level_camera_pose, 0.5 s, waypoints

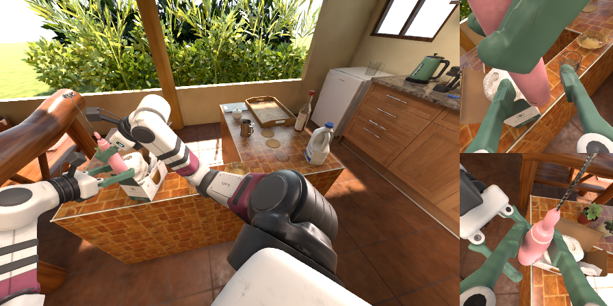R -352 292 332, -82 57 -3, -3 0 100, 27. L -350 368 329, 36 42 83, 92 -1 -39, 62. Camera 660, 0 67 74, 100 0 0
R412573333418557497497500600027 L413592332536542583592499461062

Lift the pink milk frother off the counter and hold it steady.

R412573333418557497497500600000 L413593334535542583592500461022
